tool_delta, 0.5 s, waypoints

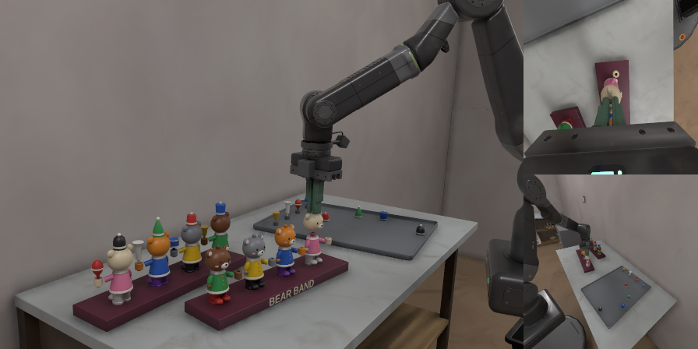R 125 303 1084, 0 100 0, 71 0 -70, 5. Base. Camera 458, 0 21 98, 100 -2 0

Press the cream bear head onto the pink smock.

R499499511500500500495 B500500500
